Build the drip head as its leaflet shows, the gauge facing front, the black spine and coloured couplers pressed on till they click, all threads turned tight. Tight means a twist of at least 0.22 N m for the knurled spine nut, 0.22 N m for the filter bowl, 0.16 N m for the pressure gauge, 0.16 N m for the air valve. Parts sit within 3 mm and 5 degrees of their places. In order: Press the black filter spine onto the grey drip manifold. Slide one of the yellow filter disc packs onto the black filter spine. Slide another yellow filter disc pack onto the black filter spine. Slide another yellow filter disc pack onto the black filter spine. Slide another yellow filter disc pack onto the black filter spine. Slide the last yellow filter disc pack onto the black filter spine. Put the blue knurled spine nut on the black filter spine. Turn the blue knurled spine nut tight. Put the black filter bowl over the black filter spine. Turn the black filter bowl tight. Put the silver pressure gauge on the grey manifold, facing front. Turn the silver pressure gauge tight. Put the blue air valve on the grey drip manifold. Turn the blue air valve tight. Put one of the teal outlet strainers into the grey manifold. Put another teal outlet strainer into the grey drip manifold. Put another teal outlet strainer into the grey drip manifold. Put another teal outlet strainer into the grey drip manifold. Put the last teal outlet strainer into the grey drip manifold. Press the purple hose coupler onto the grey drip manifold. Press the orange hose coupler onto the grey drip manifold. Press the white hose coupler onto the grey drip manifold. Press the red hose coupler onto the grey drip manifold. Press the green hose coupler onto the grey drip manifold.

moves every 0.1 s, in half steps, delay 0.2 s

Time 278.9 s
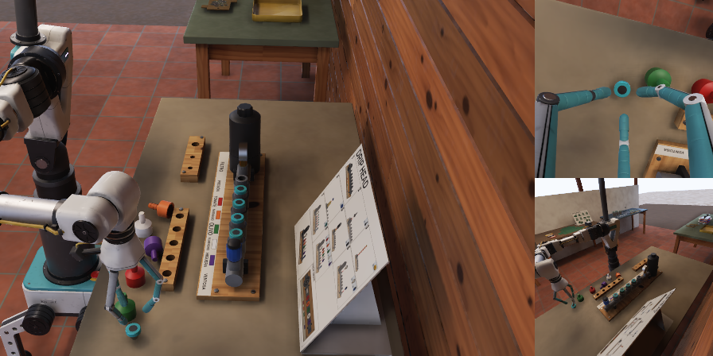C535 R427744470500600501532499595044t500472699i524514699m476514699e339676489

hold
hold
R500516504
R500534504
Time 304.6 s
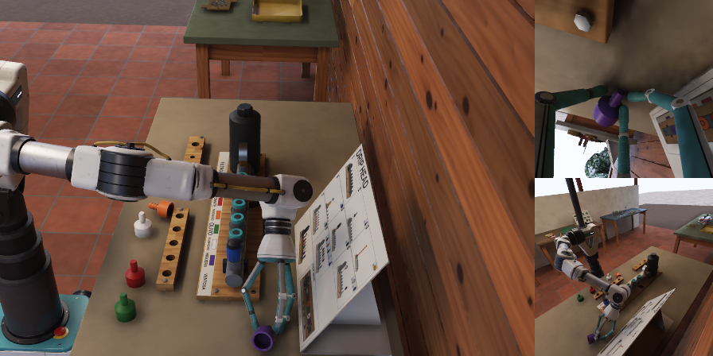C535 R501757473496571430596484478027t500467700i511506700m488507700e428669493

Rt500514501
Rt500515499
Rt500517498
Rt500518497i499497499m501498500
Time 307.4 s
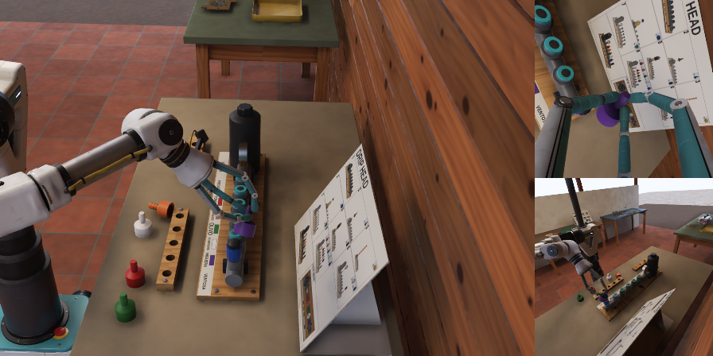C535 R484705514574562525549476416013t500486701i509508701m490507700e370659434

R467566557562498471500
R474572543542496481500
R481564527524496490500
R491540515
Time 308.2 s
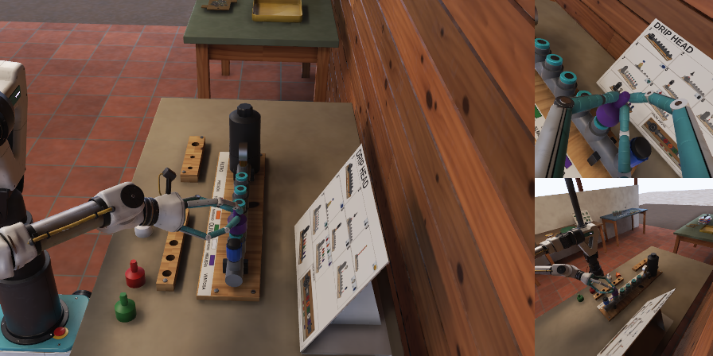C535 R479719525583534545548500412013t500486701i509508701m490507700e360673430

hold
R497498503496500500500
R495500504492500501500
R494502507487500501500
R495504509486500502500
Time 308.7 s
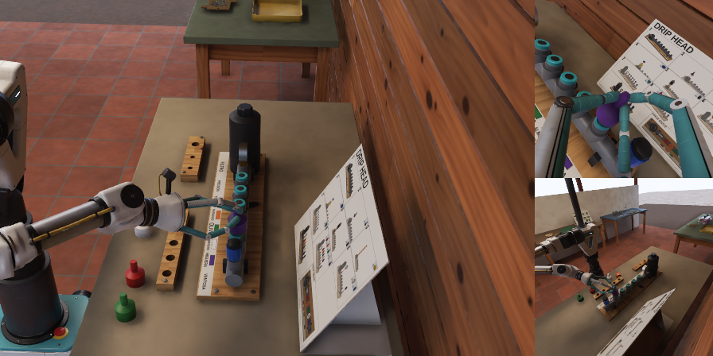C535 R479719525583535544548499412013t500486701i509508701m490507700e360673430

R497506510487500501500
R499510507
R497512503
R496512502
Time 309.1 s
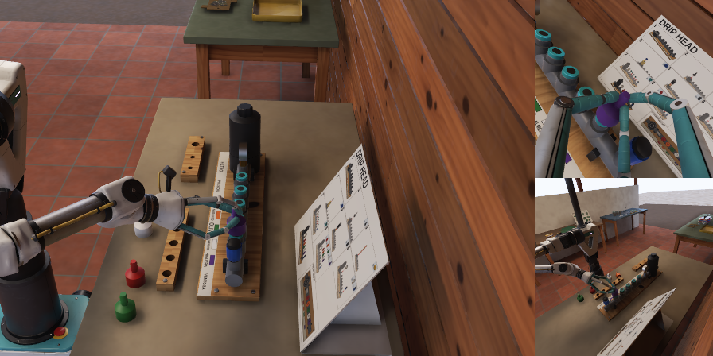C535 R479721526582539541548493412013t500486701i509508701m490507700e362672431

R497510503
R497510503
R497510503
R497512503
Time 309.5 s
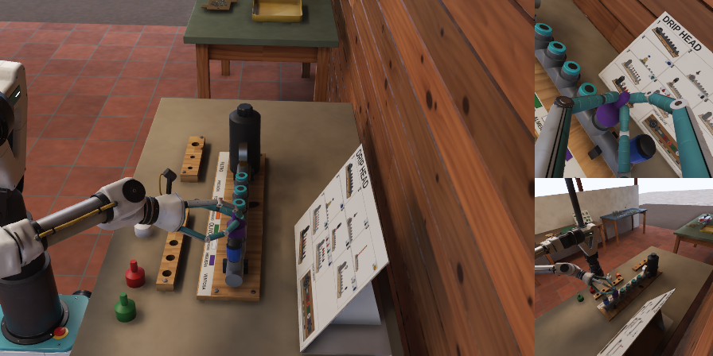C535 R479723526582539541548492412013t500486701i509508701m490507700e363673431

R499512503
R499512503
R499510503
R497510503
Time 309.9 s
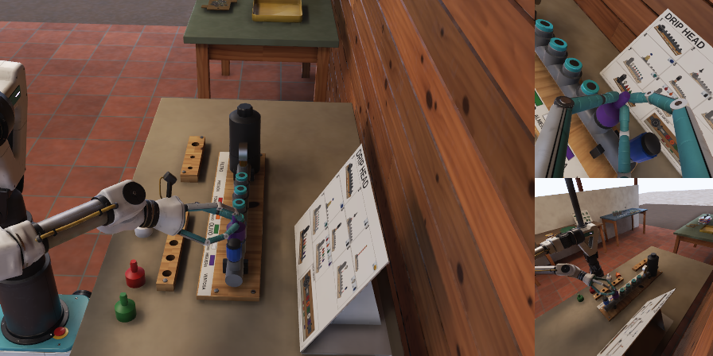C535 R479726526582539541548492412013t500486701i509508701m490507700e363674431

R497510503
R499510503
R498512501
R496516502
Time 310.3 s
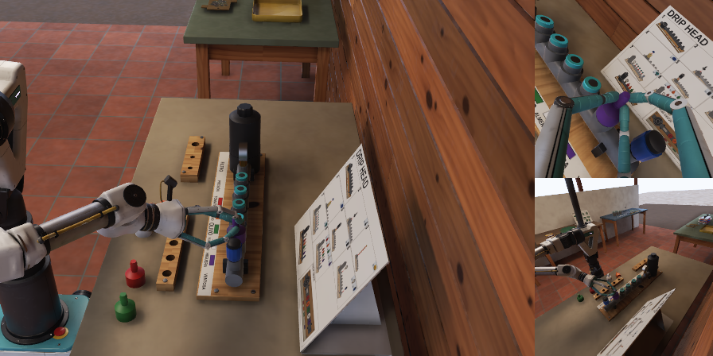C535 R479728526582539541548492412013t500486701i510508701m490507700e363675431

R496518502
R499522503t500513496i499496498m500498499
R499526503t500522494i498494497m499496500e504500500
R500528500t500523493i496491496m497494500
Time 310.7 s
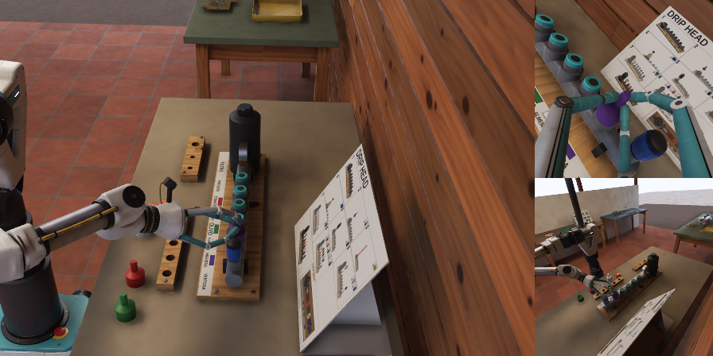C535 R479728527583538542548492412014t500486701i511509701m492508699e364675431

R500524500t500524491i491484494m490489502
R501528497t500526489i486477491m486486502
R501532497m483488503
R503498501499500503500
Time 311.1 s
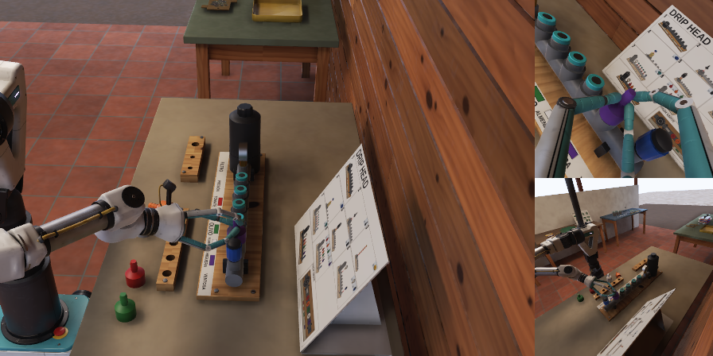C535 R478730527583537542548492413015t500490701i514512701m497511698e364675431

hold
hold
R500502500
hold
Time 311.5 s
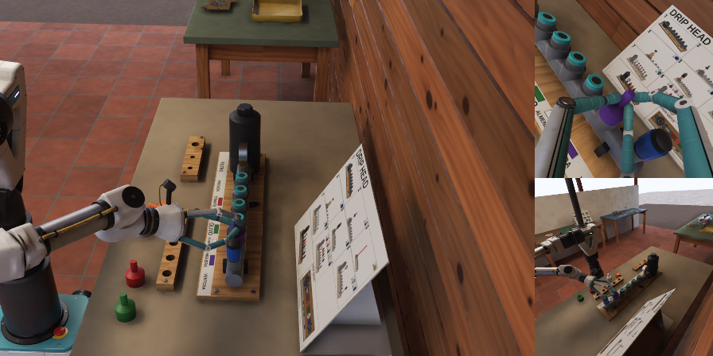C535 R478729527582538542548492413014t500489700i512512700m495511698e364675431

hold
R499500498501502502500
R502498499
R502496499
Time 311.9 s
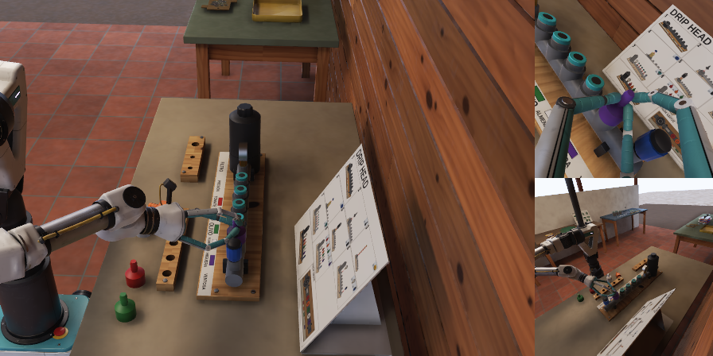C535 R478729527582539542548493413014t500489700i512512700m495511699e364675431

R500494500
hold
hold
Rt500486500i506496499m492505500
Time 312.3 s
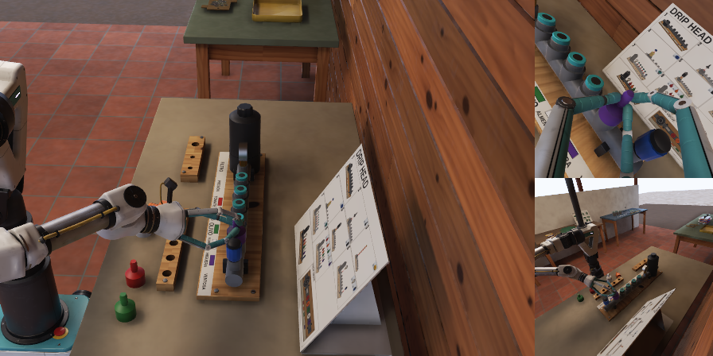C535 R478729527582539542548493412014t500489700i511511700m494510699e364674431

Rt500490498i509494499m487508500
Rt500492496i513493498m488508499
Rt500487499i513493499m488508500
Rt500485501i508494499m493503500
R497500503t500489503i497500501m500498502
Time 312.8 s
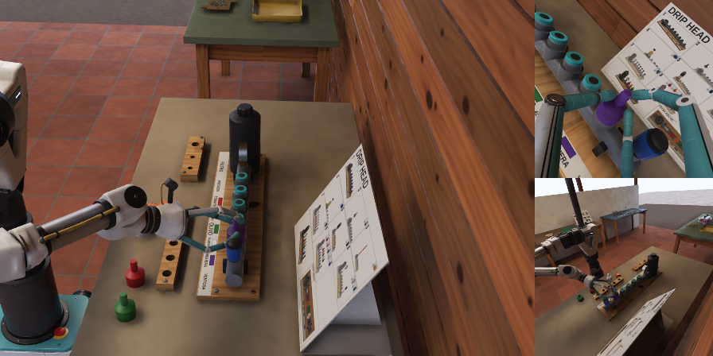C535 R479729526582539541547493412032t500479697i521508699m484517698e364674431

Ri491505501m507492503
Rt500501501i491505501m507491503
Ri489506500
R499500503i484506499m502495501
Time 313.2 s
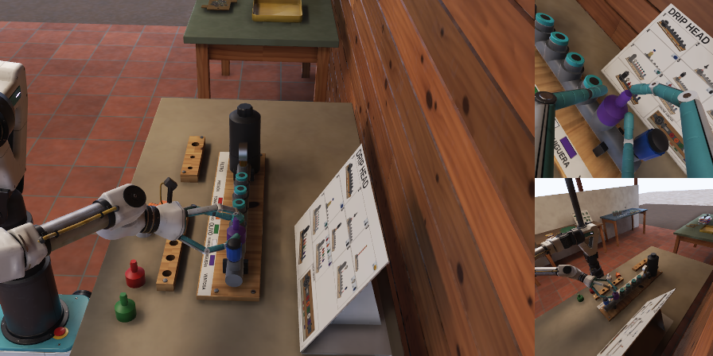C535 R479728526582539541548493412038t500466700i521507700m487515701e364674431

Ri482504498m502496501
Ri495499499
Ri506496500
R496494502t500505499i513497501m492498498
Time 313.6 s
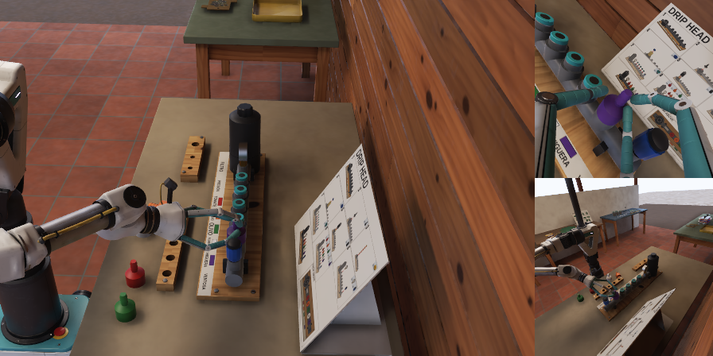C535 R479729526582539541547493412029t500467700i504513698m492512702e364674431

R480478493t500510499
R462456481t500502499i504498500m494498498
R453438476t500505498i489492497m514490496
R455434479500500500500t500511496i481489493m518489493
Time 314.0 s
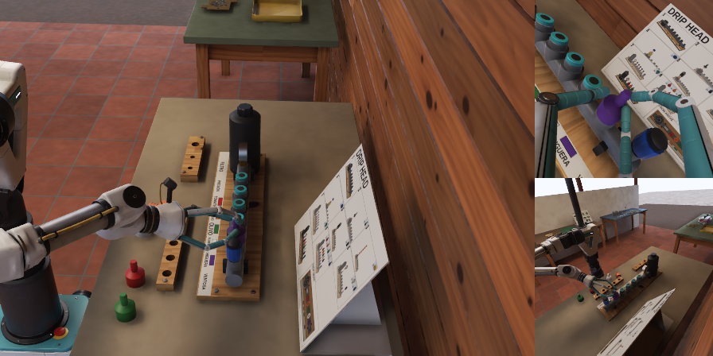C535 R477727525582539541548493412030t500474699i516510699m485509700e359674430

R455450507501504513500t500501501i503502501m495503501
R449474540502510527500t500500502
R435498578505518543500t500499502
R417514603505526554500t500504501e618456534
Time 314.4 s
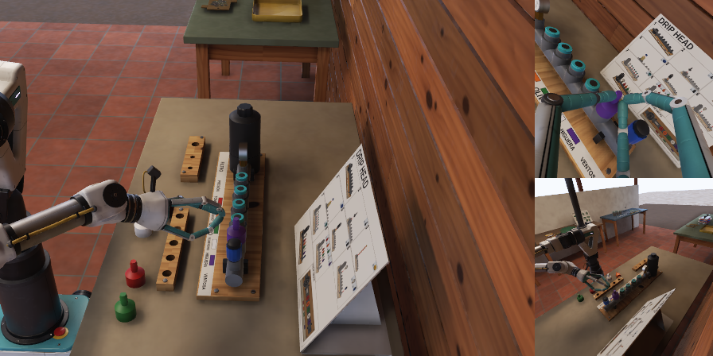C535 R468717524580545539545497411023t500476699i513508699m487507699e353672429

R404524615503532561500t500506498i492495497m509495497e655438558
R400526616500538563500t500501500i501500500m499500500
R400530616497542562500m498501500
R403532617496546560500e689440652
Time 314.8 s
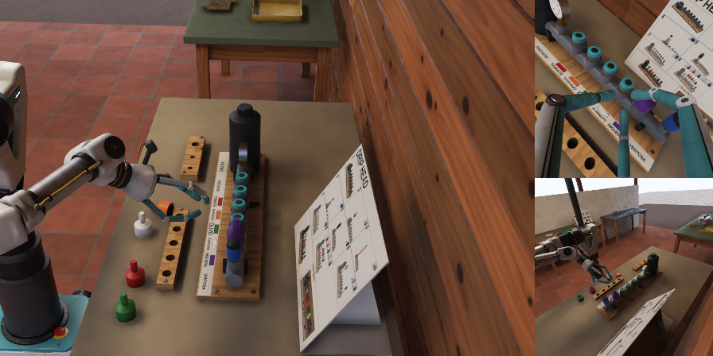C535 R454722540568566530530512405019t500482698i512507698m488507698e379662438

R404534619493548557500
R406536618490550554500
R405542616486550551500
R412548607484548545500e596508683
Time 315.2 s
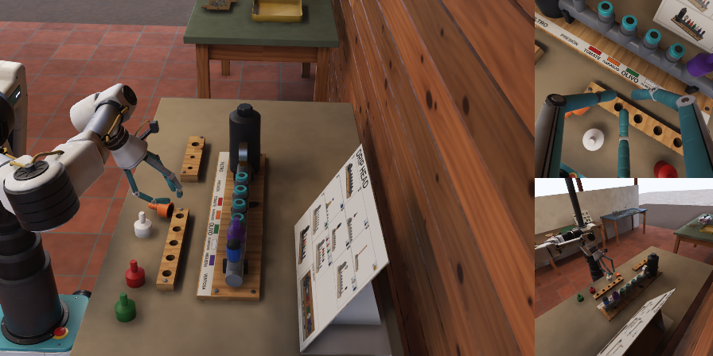C535 R435729560546588512497515401027t500480699i517509700m483510699e413653469

R432552582488536533500e562524637
R456550552491524521500
R477534524
R490516508
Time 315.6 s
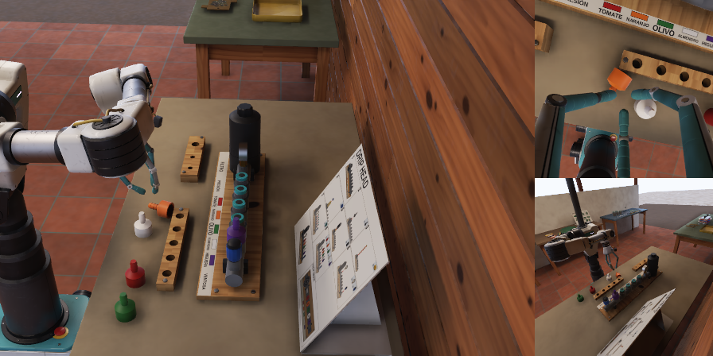C535 R419740577521598493467501406027t500480699i517510700m483510699e427655497

hold
R496498502500500500500
R499498503
hold
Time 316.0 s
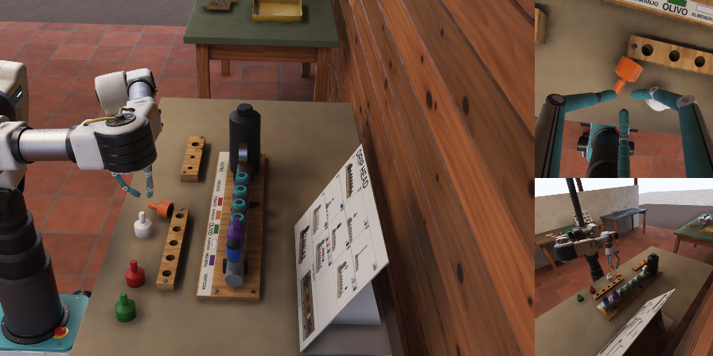C535 R418742577519598493465500406027t500480699i517510700m483510699e428657499

Rt500490500i494497500m506497500
hold
Rt500490500
Rt500494500
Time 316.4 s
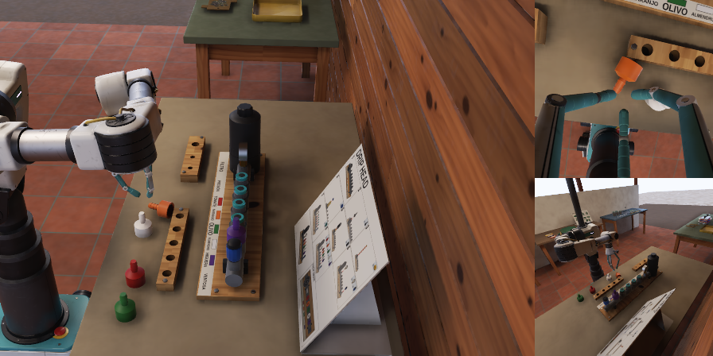C535 R418742578519598492465500406026t500472699i513507700m487508699e428657499

hold
hold
hold
hold
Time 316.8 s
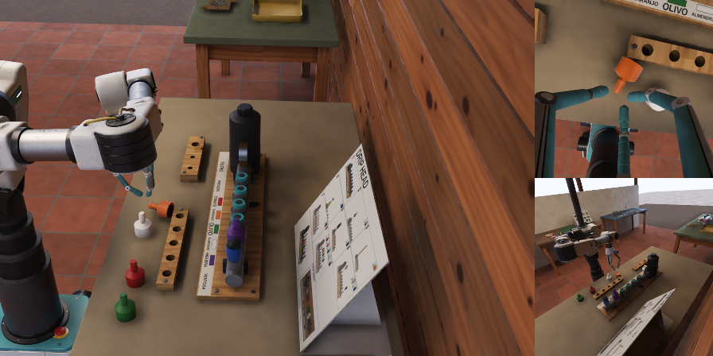C535 R418742578519598492465500406027t500466699i511506699m489507699e428657499

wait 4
R499500503
hold
hold
hold
R504524498
R509550496
R513564495500502500500
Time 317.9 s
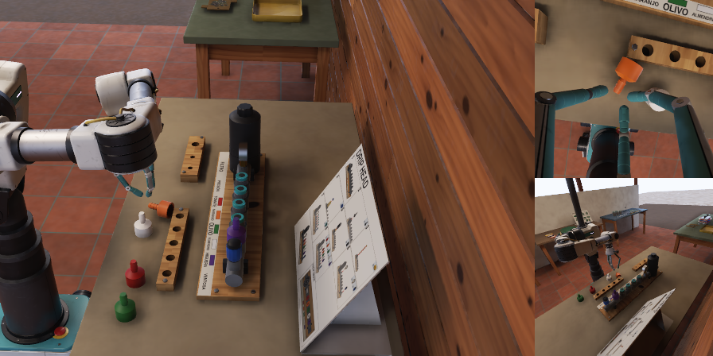C535 R418745578519598492465500406027t500466699i511506699m489507699e428658499

R513560495
R507540497
hold
hold
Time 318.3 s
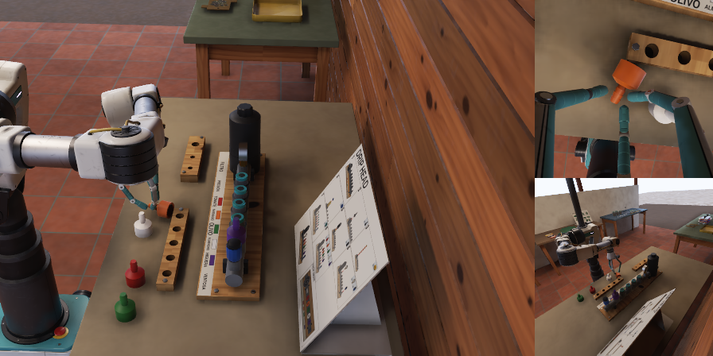C535 R421754576519598492464500407027t500466699i511506699m489507699e429664499

hold
Rt500514500i498499500m502499500
Rt500513501
Rt500513501
Rt500515499
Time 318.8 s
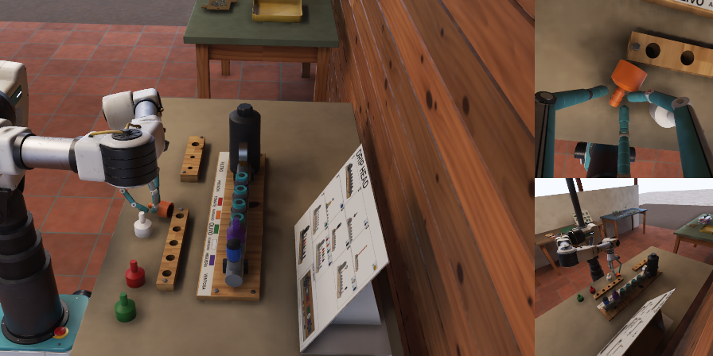C535 R421755576519598492464500407021t500474700i510506699m490506699e429665498

Rt500516499
Rt500516498i500498500m500497501
Rt500518496i500494499m500492500
Rt500522493i500490498m501488499
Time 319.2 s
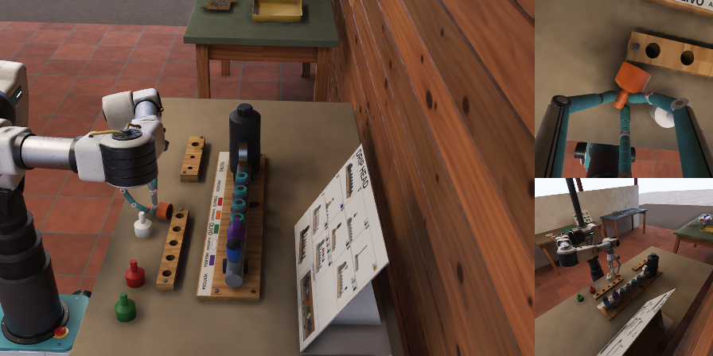C535 R421755576519598492464500407015t500486702i509510700m490510700e429665498

Rt500526490i500486497m501483497
Rt500526490i500482497m502479496
Ri500478496m503477494
hold
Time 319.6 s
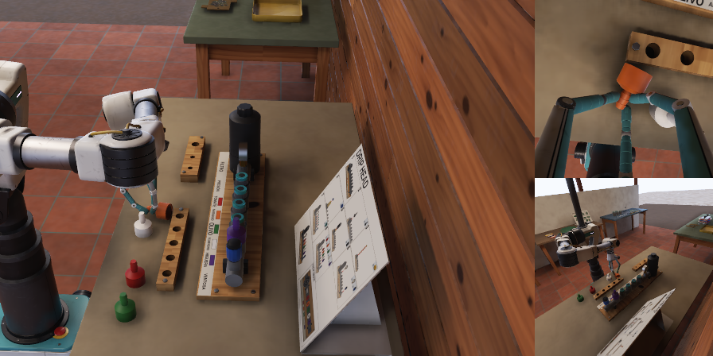C535 R421755576519598492464500407014t500487702i510509700m490510701e429665498

hold
R499470503502500499500t500518494i499496500m499494499
R505442502506506498500t500526490i498495499m498492498
R526414496523526488500i497493499m497489498
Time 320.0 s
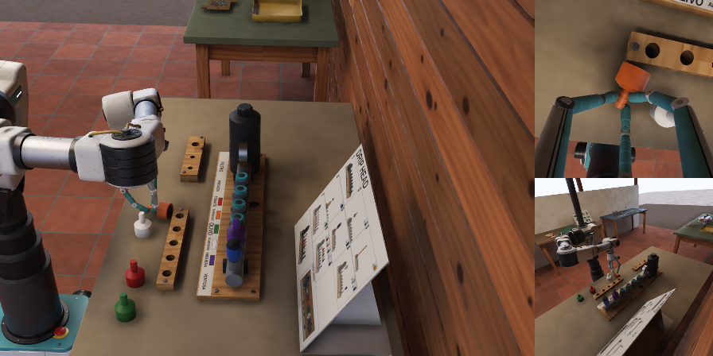C535 R421754576519598493464500407014t500486702i511507700m491509700e429664498

R550406490542548481500t500526490i497488498m498483497e458466396
R569414485560566478500t500526490i498481497m500478497e442488368
R578428485570572480500i498477496m504476496e433514357
R581444487578572485500e424542360
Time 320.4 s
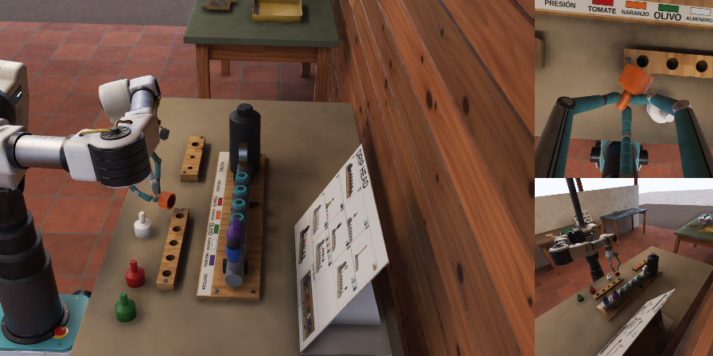C535 R427740576527596505448519417015t500489701i508511700m489511700e423658483

R584454488582572490500e419558369
R585458487585568496500e412568380
R584464488589564501500e410576394
R585466487591558506500e408578406
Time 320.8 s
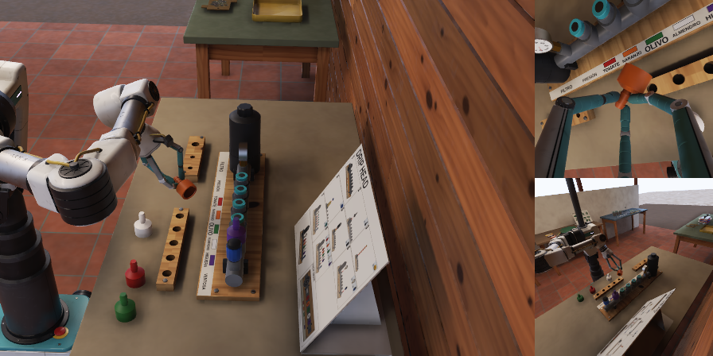C535 R445728575545581537421556474013t500487702i508509700m490509701e409667460

R584470488595554511500e410578422
R586472489597548515500e419574438
R584476490598540518500
R582484490597532521500
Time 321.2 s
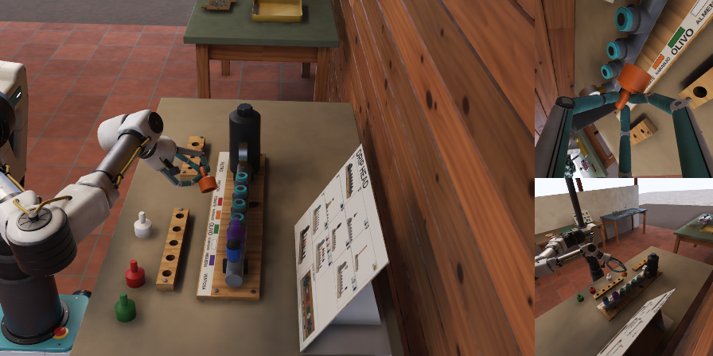C535 R460722574557560557419551528013t500487702i508509700m490509701e394680447

R576492491591526521500
R558506494570518517500
R536516498548510511500
R518516501526504505500
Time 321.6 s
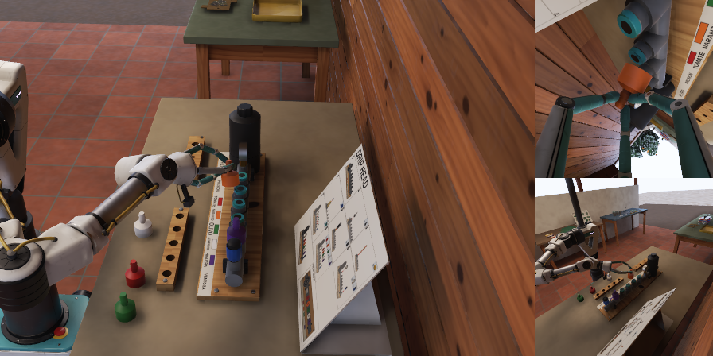C535 R477718573564528571424509565013t500487702i509509700m490509701e386694444

hold
hold
hold
hold
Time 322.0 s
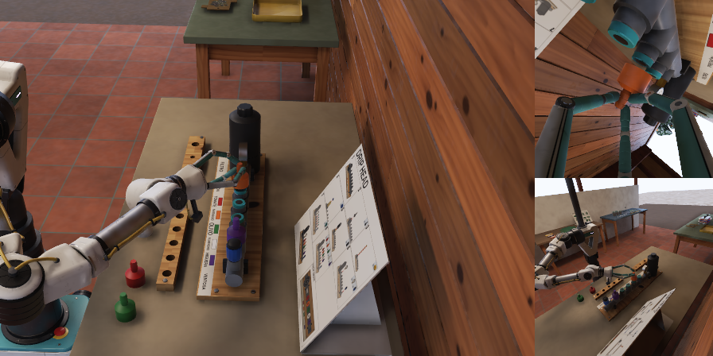C535 R479720573565521573425500566013t500487702i509509700m490509701e385699444

hold
hold
R496496506
hold
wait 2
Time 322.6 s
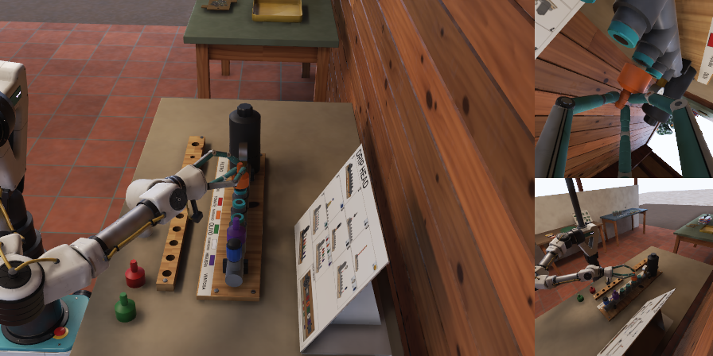C535 R479719573565521573425500566013t500487702i509509700m490509701e385699444

R497500503
R498502501501500502500
R501506497
R501508497499500503500e500482496
R500510500e501486497
R499510503e501492497
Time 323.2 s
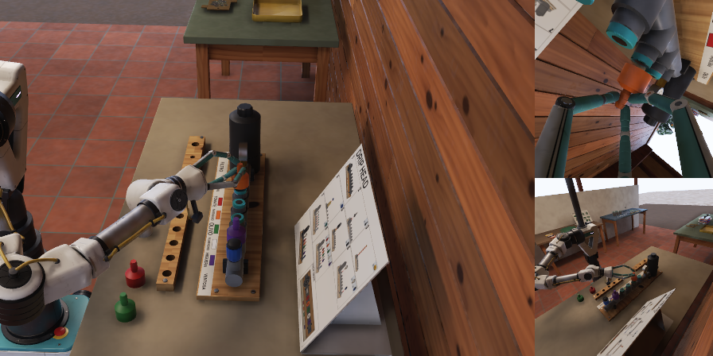C535 R480721572565521573425499566013t500487702i509509700m490509701e385698444

R497512503e499500498
R497512503e497502499
R495512504e497502499
R495512504e497502499
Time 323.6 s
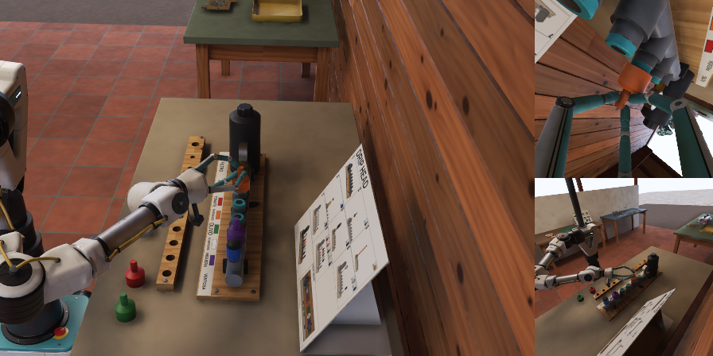C535 R480723572565522573425499566013t500487702i509509700m490509701e385698444

R497512503
R497512503
R497512503
R497512503t500517494i502494498m502494497
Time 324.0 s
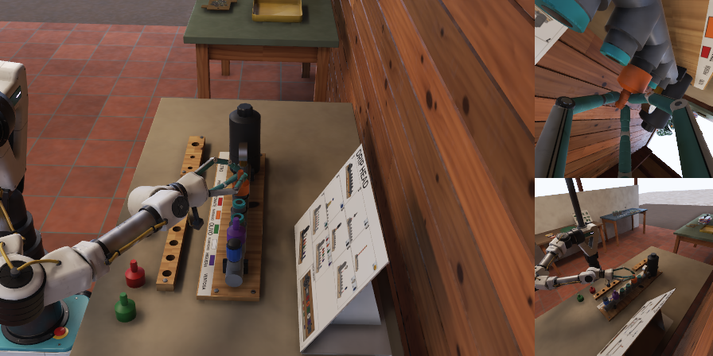C535 R480726572565522573425499566013t500487702i508509700m490509701e385700445

R497512503t500525490i503492497m502492496
R497510503t500526490i503488497m503488495
R497512503t500526489i502484496m503482495
R497516503i502479497m503477495
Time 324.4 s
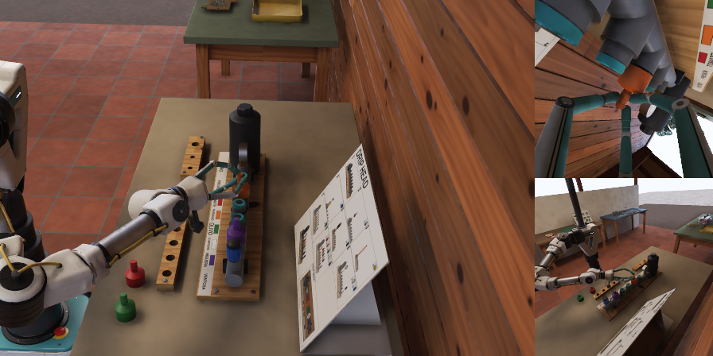C535 R480727572565522573425499566015t500488701i510511699m490512699e385701445

R497520503i500479498m506475495
R497522503
R499526503
R499530503
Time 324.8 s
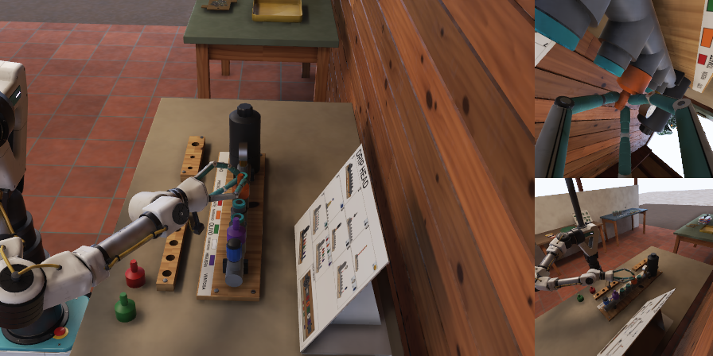C535 R479728572565521573425499566013t500486701i507508698m488508700e385702445

R499534503
R502500504500500500500
R502496504499500503500
Rt500520495i508497502m506497499
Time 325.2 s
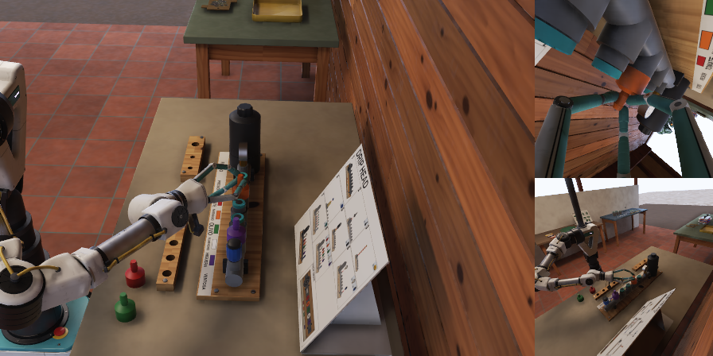C535 R479729572565520574425500566013t500485701i505507698m487507700e384703445

Rt500522493i509495501m507496498
Rt500524492i511492502m508493498
R496502506t500526490i512487501m508488496
R496502506499500503500i512485501m508483495
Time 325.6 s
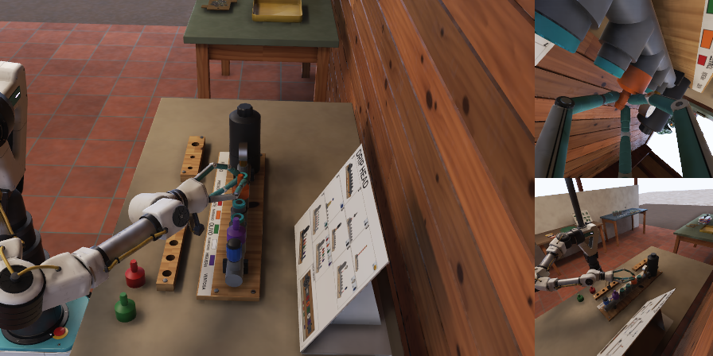C535 R480728572565520574425499566014t500488701i508510699m490511700e385702445

R496502506i511484500m508479493
R496498506
R496496506498502501500
Rt500516494i501493499m499493499
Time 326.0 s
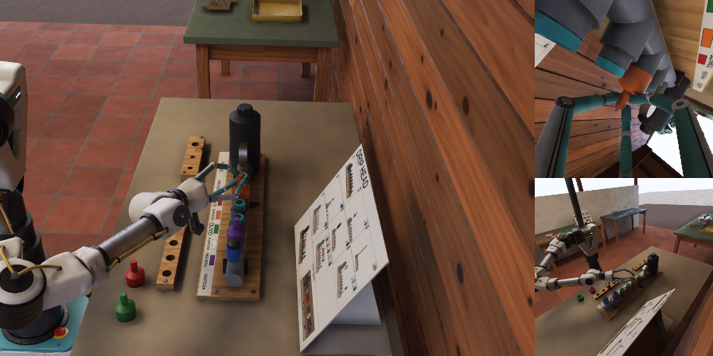C535 R480728572564521574425498566013t500487701i509509700m491509700e385701445

R498496505t500524491i501490499m499490499
Rt500526489i502486498m499486498
R496494506i503482498m500482497
Ri503480498m501478496
